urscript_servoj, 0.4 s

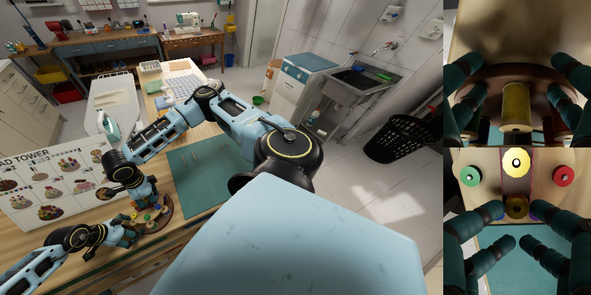R joints 82 37 -102 106 79 -76 107, 426 -113 136, 0 0 -100, 81 -59 0, 21, tips 19 -18 131, 19 19 131, -19 10 128, -19 -9 128. L joints 76 18 -117 77 -81 41 47, 457 6 26, -4 -35 -94, 99 -10 0, 60, tips 19 38 131, 19 -38 131, -19 -38 131, -19 38 131. Torso joints 889. Base. Head -60 50. Camera 91 -66 684, 32 -55 -77, -86 -51 0
servoj([1.4277, 0.6489, -1.7802, 1.8467, 1.3765, -1.3249, 1.8627]) # right
rq_move(207) # right
set_thumb([0.019, -0.018, 0.131]) # right
set_index([0.019, 0.019, 0.131]) # right
set_middle([-0.019, 0.010, 0.128]) # right
set_ring([-0.019, -0.009, 0.128]) # right
servoj([1.3308, 0.3201, -2.0397, 1.3424, -1.4068, 0.7078, 0.8166]) # left
rq_move(119) # left
set_thumb([0.019, 0.038, 0.131]) # left
set_index([0.019, -0.038, 0.131]) # left
set_middle([-0.019, -0.038, 0.131]) # left
set_ring([-0.019, 0.038, 0.131]) # left
set_torso([0.889])
set_base([0.000, 0.000, 0.0000])
set_head([-1.0412, 0.8813])

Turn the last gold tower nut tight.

servoj([1.4573, 0.6323, -1.8087, 1.7909, 1.4088, -1.2999, 1.0728]) # right
rq_move(249) # right
set_thumb([0.019, -0.008, 0.127]) # right
set_index([0.019, 0.003, 0.125]) # right
set_middle([-0.019, 0.001, 0.125]) # right
set_ring([-0.019, -0.001, 0.125]) # right
servoj([1.3214, 0.3065, -2.0476, 1.3251, -1.4140, 0.7053, 0.8214]) # left
rq_move(118) # left
set_middle([-0.019, -0.033, 0.131]) # left
set_ring([-0.019, 0.031, 0.131]) # left
set_head([-1.0399, 0.8810])
